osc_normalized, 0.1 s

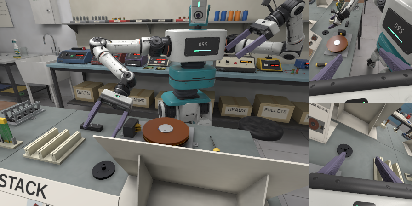R 466 -556 101, 66 -52 -54, -42 -86 30, 102. L 336 57 354, -27 -70 -66, -96 26 11, 128. Base. Camera 1046 -474 463, -89 20 -41, 22 97 -1

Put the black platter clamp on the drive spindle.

[0.092, 0.024, -0.025, 0.098, 0.006, -0.063, -0.59, 0.000, 0.000, 0.000, 0.000, 0.000, 0.000, -1.00, 0.000, 0.000, 0.000]
